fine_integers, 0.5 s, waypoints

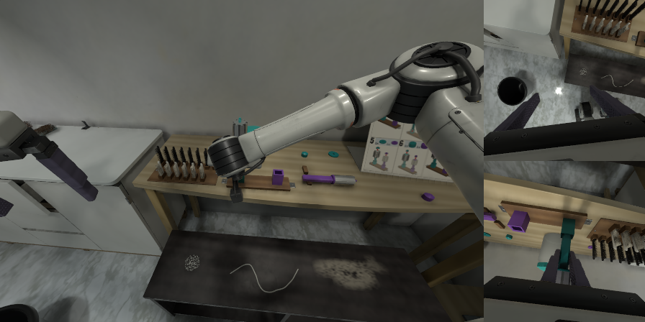R 582 -123 119, 75 -26 -61, 33 95 0, 23. L 433 280 205, 15 0 -99, 0 -100 0, 128. Base. Head -14 38. Camera 153 -21 453, 76 -19 -62, -25 -97 0
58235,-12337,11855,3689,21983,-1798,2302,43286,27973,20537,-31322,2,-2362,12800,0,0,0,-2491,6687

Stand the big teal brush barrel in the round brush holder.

58252,-12321,8669,3673,21964,-1792,0,43299,27971,20528,-31322,3,-2358,12800,0,1,-1,-2491,6688
